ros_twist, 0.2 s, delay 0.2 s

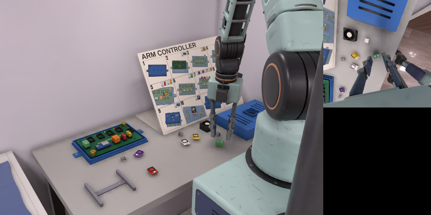R 399 -231 60, 1 0 -100, -85 -52 0, 37. Base. Camera -210 449 598, 72 -52 -45, -59 -81 -1

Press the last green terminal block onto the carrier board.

twist: {linear: {x: -0.003, y: 0.001, z: -0.001}, angular: {x: 0.00, y: 0.00, z: 0.00}}
gripper: {position: 0.037}
cmd_vel: {linear: {x: 0.000, y: 0.000}, angular: {z: 0.00}}
